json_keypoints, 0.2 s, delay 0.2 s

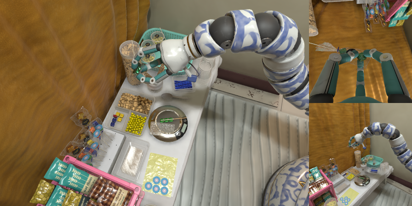R 856 236 670, 62 56 -55, -16 78 61, 16, tips 0 -14 146, 15 8 146, -15 8 147. Camera 570 471 1185, 32 -32 -89, -74 -67 -3
{"arm": {"points": [781.7, 169.0, 735.9, 858.6, 222.2, 658.5, 852.9, 250.3, 680.6], "thumb": [0.0, -14.3, 145.7], "index": [14.9, 8.1, 145.8], "middle": [-14.8, 8.3, 146.7]}}

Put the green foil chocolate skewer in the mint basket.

{"arm": {"points": [788.5, 75.0, 668.4, 873.7, 110.4, 591.0, 866.8, 130.2, 595.3], "thumb": [-1.0, -9.7, 143.7], "index": [9.9, 8.2, 144.2], "middle": [-5.3, 1.6, 141.8]}}
